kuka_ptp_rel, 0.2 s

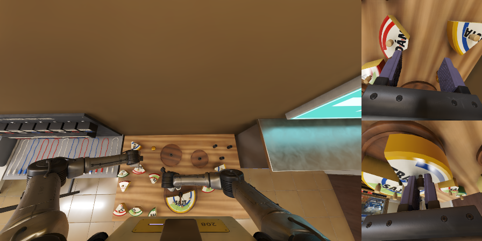R joints 18 6 -96 83 28 -91 -146, 121 23 984, -17 -26 -95, 84 -55 0, 12. L joints 35 48 -102 97 32 -60 -11, 267 309 985, -1 19 -98, 100 5 0, 64. Torso joints 755. Base. Head 0 69. Camera 216 0 1879, 36 0 -93, 0 -100 0

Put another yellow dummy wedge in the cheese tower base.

R: GRIP(0.0)
L: PTP_REL {A1 4.14, A2 -1.05, A3 -1.11, A4 -6.38, A5 3.04, A6 1.85, A7 -12.07}
